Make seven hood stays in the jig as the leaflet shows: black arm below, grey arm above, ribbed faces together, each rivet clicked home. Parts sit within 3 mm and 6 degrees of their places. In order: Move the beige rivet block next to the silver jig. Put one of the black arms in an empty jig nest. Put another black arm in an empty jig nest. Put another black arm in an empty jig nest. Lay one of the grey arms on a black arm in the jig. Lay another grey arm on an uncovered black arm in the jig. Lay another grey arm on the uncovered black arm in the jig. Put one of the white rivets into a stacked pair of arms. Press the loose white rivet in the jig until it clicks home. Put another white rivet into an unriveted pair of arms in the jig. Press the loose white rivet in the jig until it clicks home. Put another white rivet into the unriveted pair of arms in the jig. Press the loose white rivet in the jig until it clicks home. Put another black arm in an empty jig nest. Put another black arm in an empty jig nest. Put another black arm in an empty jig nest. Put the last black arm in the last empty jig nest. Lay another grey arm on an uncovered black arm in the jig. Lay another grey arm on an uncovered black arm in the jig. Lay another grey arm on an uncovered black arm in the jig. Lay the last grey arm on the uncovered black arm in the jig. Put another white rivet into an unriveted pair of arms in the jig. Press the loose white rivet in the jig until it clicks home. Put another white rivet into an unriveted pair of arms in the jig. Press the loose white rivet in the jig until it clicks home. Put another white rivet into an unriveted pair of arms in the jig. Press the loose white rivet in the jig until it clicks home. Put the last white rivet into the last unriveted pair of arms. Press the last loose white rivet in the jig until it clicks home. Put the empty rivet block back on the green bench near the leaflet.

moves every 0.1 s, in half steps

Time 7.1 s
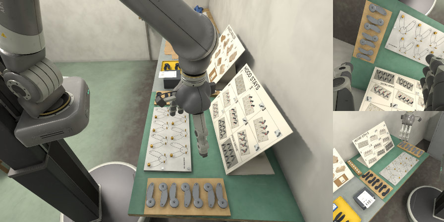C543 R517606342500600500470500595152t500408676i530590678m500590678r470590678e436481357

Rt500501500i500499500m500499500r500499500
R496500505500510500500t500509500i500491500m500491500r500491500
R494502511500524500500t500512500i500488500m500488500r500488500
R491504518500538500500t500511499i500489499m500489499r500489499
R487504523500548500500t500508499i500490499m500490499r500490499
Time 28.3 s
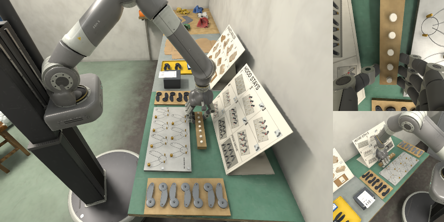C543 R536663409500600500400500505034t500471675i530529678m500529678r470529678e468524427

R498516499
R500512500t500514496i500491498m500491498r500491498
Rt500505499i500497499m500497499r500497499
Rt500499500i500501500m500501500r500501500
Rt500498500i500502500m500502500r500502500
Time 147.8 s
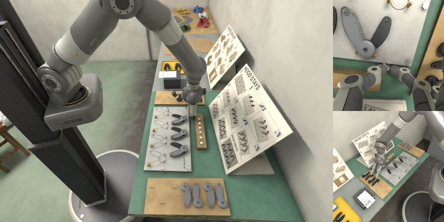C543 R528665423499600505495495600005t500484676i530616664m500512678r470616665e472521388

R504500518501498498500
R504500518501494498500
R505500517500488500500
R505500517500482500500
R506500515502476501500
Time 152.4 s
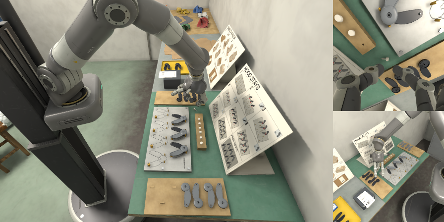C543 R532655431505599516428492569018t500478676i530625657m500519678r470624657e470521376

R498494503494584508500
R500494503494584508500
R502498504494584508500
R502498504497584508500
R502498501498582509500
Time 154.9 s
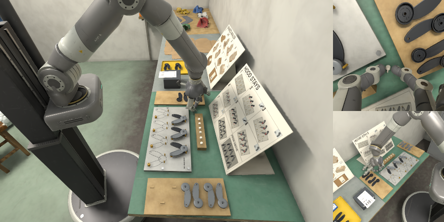C543 R533666432504600504555495584012t500481676i530625657m500516678r470624657e473522400

Rt500505500m500494500
Rt500505500m500494500
Rt500505500m500498500
Rt500502499i500498502m500496498r500498501
Ri500495504r500495504
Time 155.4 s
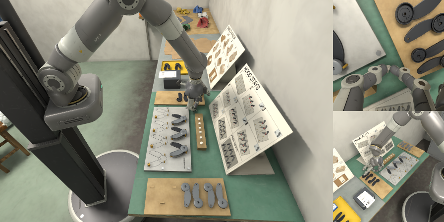C543 R533666432504600504555494584004t500485676i530624658m500513679r470623658e473522400

Ri500494505r500494505
Ri500495504
Ri500496503r500496503
hold
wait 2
R500498500
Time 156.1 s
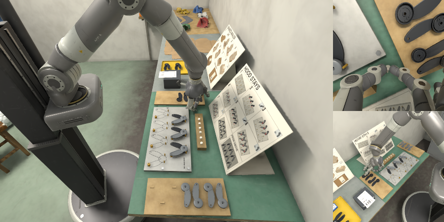C543 R533666432504600504555494584004t500484676i530617663m500512678r470616664e473522400

hold
hold
hold
R500492500
R500484500502498501500
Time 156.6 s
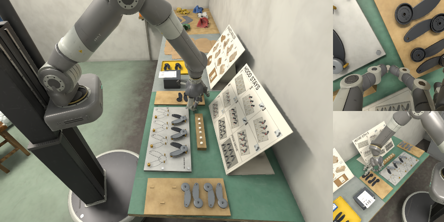C543 R533664432503600504554494584004t500484676i530617663m500512678r470616664e473521400

R501476498503494502500
R502472497503488505500i500499501m500497499r500499501
R502472497505480507500
R504474495507470511500
R508478493508460516500
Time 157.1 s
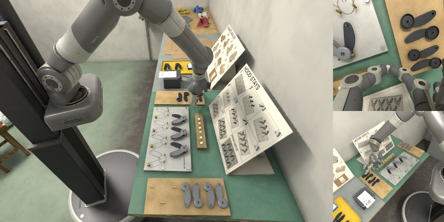C543 R534657431495599509537494593004t500484676i530616664m500512678r470615664e472520393

R509484495508450519500
R511486496507442523500
R512488497504436527500
R514492498502434530500
R512494502496434530500
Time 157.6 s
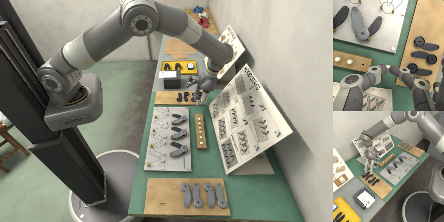C543 R536653430468595502481491598004t500484676i530616664m500512678r470615665e482534390

R509496502491434531500
R506498502486434530500
R506500502483434528500
R506502502479434527500
R502502501476434524500
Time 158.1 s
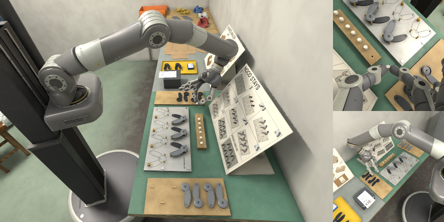C543 R538652429454581465429490569004t500484676i530616664m500512678r470615665e489553412

R499504502473434522500
R495504496467434520500
R493504492465434515500
R493504487466438511500
R492506481469442506500e476480543
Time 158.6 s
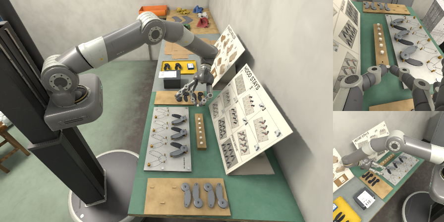C543 R537653426478559422403490520004t500484676i530616664m500512678r470615665e483559433

R493508477475452503500e480474525
R493508474479462501500e485478519
R496510473483474499500e488486511
R500512474488482498500e498496503
R502514478494490501500
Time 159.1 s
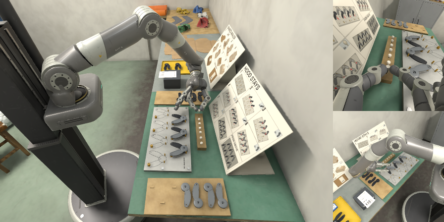C543 R537655419501546411401490494004t500484676i530616664m500512678r470615665e480554437

R502514484497496500500
hold
hold
hold
hold
R500506497
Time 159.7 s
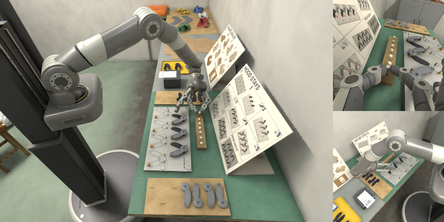C543 R537657417502545411401490493004t500484676i530616664m500512678r470615665e481555437

R501512496
R502512497
R502508501
R499504502
R499504502
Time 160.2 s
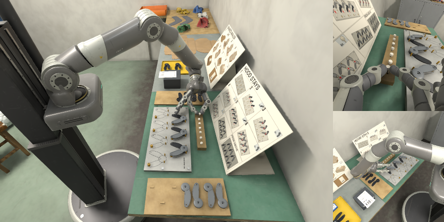C543 R537659417501545411401490493004t500484676i530616664m500512678r470615665e481557437

R500502500
hold
hold
R500502500
R500504500
R499506502
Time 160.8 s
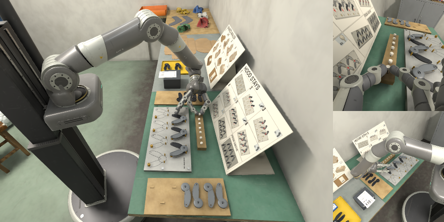C543 R537660417501545411401490493004t500484676i530616664m500512678r470615665e481558437

hold
R500504500
R500504500
R499504502
hold
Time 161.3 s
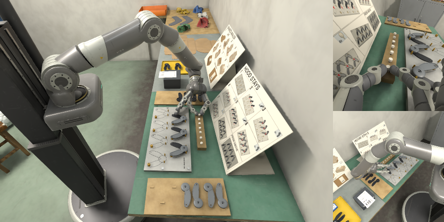C543 R537661417501545411401490493004t500484676i530616664m500512678r470615665e482559437

hold
R500500500m500498499
Rt500501500m500499500
Rt500499500m500501500
Rt500497500m500502500
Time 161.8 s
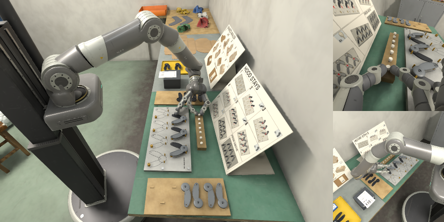C543 R537661417501545411401490493006t500484676i530616664m500513679r470615665e482559437

Rt500496500m500503500
Rt500495500m500505500
Rt500495500i500504497m500507500r500505497
Ri500506495m500505500r500507495
Ri500507494r500507494
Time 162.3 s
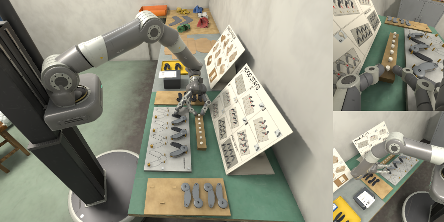C543 R537661417501545411401490493017t500479676i530618663m500519679r470618663e482559437

Rr500504496
Ri500503497r500503497
Ri500502498r500503497
Rr500503497
Rr500503497
Rr500503497
R500498500r500506495
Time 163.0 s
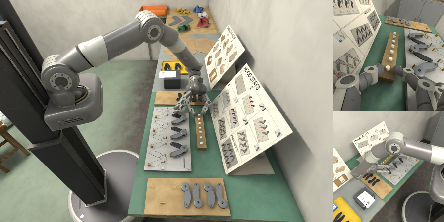C543 R537661417501545411401490493020t500477676i530624657m500520679r470619662e482559437

R500482500503500500500
R498464499506500499500r500505496
R500464497518504499500r500503497
R501472496534508499500
R503476490550510499500
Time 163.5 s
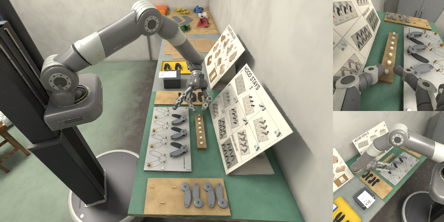C543 R537655417500557418401491494020t500477676i530624657m500520679r470624658e481547429

R502478488562512498500
R502482488564510497500
R501486486561510497500
R500490487558510498500
R500494487558508495500
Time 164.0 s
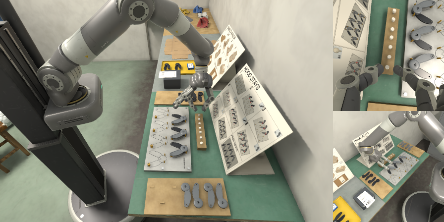C543 R537651415496592461400495500020t500477676i530624657m500520679r470625657e477527396

R500498487558508495500
R500502487549506496500
R500508490538504497500
R501512496525502497500
R500508497513502500500
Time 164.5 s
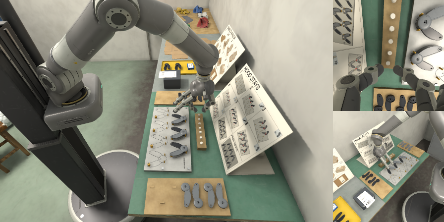C543 R537653413499600498400499504020t500477676i530624657m500521679r470625657e472524372

hold
R500500500
hold
R500508500
R500522497
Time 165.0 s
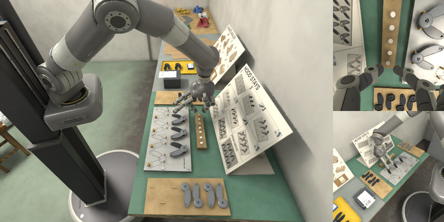C543 R537653413498600500400498505020t500477676i530624657m500521679r470625657e472525370

R500528497
R500526497
R500520500
R502514501
R500508500
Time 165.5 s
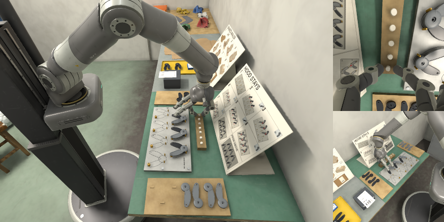C543 R537660413498600500400498505020t500477676i530624657m500521679r470625657e475528370

hold
hold
R500500500t500505500m500494500
Rt500506500
Rm500493499
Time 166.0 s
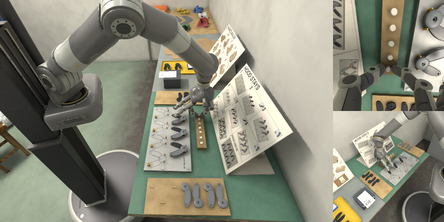C543 R537660413498600500400498505013t500480676i530624657m500517679r470625657e475528370

Rt500506499m500493499
Rt500506500m500494500
Rt500503499i500500501m500496499r500499501
Rt500505498i500496504m500492496r500493506
Ri500493506
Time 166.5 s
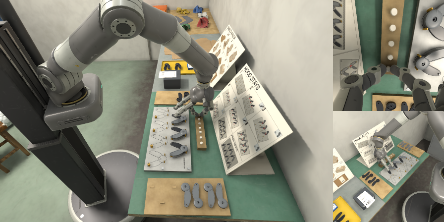C543 R537660413498600500400498505006t500484676i530623659m500513678r470621660e475528370

Rt500507497i500493506m500490496r500492506
Ri500492506r500492506
Ri500492506r500492506
Ri500492506r500492505
Ri500492505r500492505
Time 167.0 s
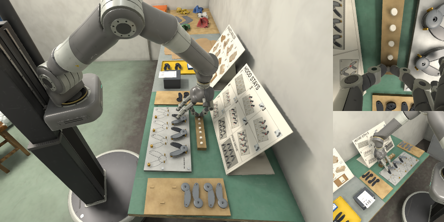C543 R537660413498600500400498505006t500484676i530611668m500513678r470609669e475528370

Ri500493504r500492505
Ri500495503r500492504
R500496500i500495503
R500486500
R497472500
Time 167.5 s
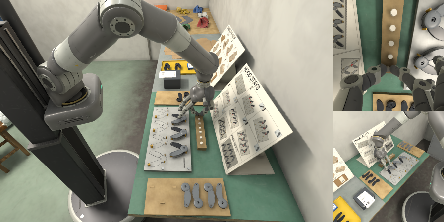C543 R537658413498600500400498505006t500484676i530602673m500513678r470600673e474527370

R490456500
R477448497
R445464492500500500500
R417484488
R421504491
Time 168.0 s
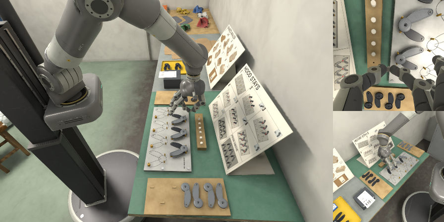C543 R523649411499600500400499504006t500484676i530602673m500513678r470600673e464516369

R442516492
R467524497
R481524498
R493516499
hold
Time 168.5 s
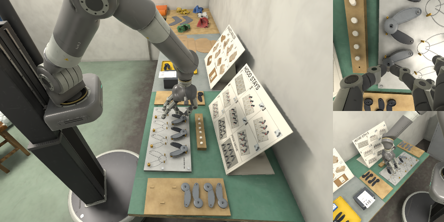C543 R516654410498600500400498504006t500484676i530602673m500513678r470600673e462514368

R500500500
hold
R500500500498500499500
R499504502488500493500
R496510505479500488500
R496510505485500490500
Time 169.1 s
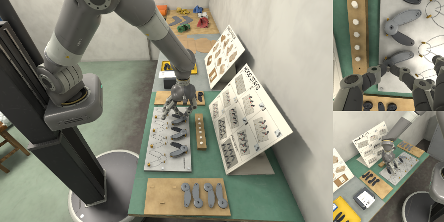C543 R516656410503600492400503504006t500484676i530602673m500513678r470600673e463513375

R499508502494500495500
hold
hold
hold
hold
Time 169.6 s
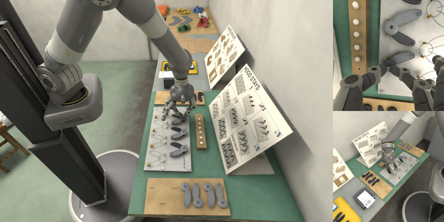C543 R516657410505599490400506504006t500484676i530602673m500513678r470600673e463512378

R501502498
R500504500
R500506500
R500506500
R500504500
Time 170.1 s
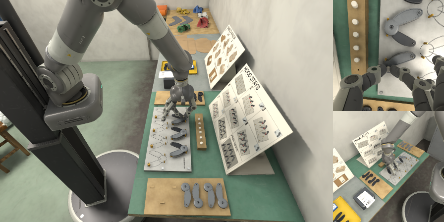C543 R516658410505599490400505504006t500484676i530602673m500513678r470600673e464513378

R500502500
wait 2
Rt500505499i500499500m500493498
Rt500502499m500498499
Rt500499500i500501500m500501500
Rt500498500i500501500m500502500
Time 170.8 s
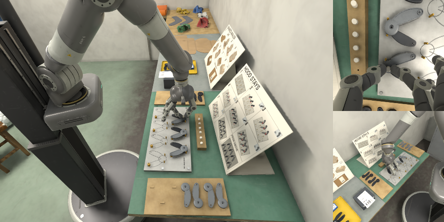C543 R516658410505599490400506504008t500483676i530602673m500515679r470600673e464513378

Rt500496500m500503500
hold
Ri500504498m500503500r500505498
Ri500513492r500513493
R500500500502500501500t500506499i500522484m500494499r500524484
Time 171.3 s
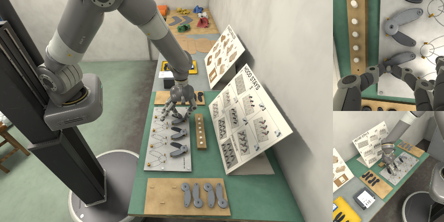C543 R516658410505599490400505504015t500480676i530611668m500518679r470609669e464513378

R501496498513500510500
R502492497521500519500t500506500
R501494496517500514500t500505500m500495500
Rt500505500m500496500
Rt500505500m500496500
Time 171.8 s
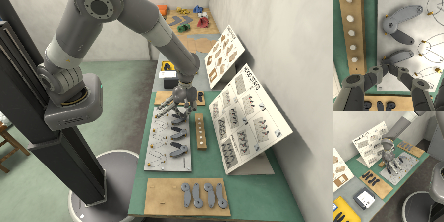C543 R516657410496600500400496504000t500488676i530625657m500509678r470625657e464517368

Rt500503499i500499500m500496498r500499500
R501504498t500504498i500496504m500493497r500496504
R500508500i500494505m500495498r500494505
R500510500t500503499i500492506r500492506
R501510498i500493505r500493505
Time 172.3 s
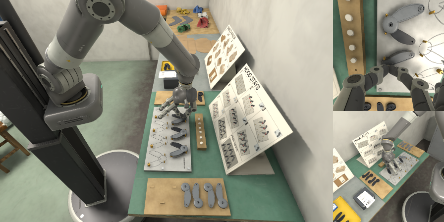C543 R516658410496600501400496504000t500489676i530617663m500509678r470617663e465517368

R500510500t500504499i500493505m500494498r500493505
R500514500i500493505r500493505
Ri500493505r500493505
Ri500494504r500494504
hold
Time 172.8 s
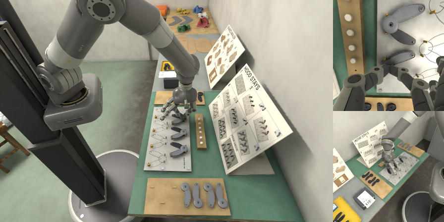C543 R516659410496600501400496504000t500490675i530607670m500509677r470607670e465518369

hold
R501490498t500506497i500498501m500489496r500498501
R510468497t500507497i500497501m500487495r500497501
R540454491t500503498i500503498m500493497r500503498
R566454484500500497500t500494500i500514491m500504499r500514491
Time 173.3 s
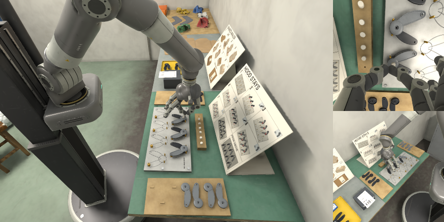C543 R520653409496600500400496504000t500489675i530605671m500508678r470605671e463516368

R575476483500500497500t500489500i500519487m500511500r500519487e516522490
R568498485t500489501i500515489m500512501r500515489
R549514490500500497500
R528520494t500496500
R512514497i500502498r500502498
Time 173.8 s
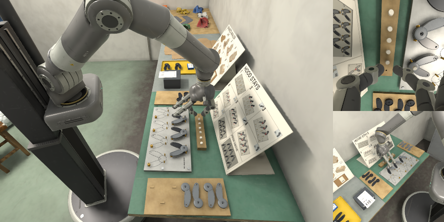C543 R536653406498600500400498504019t500478676i530623659m500520678r470623659e469523366

hold
hold
hold
R501514498i500503497r500503497
R502528497
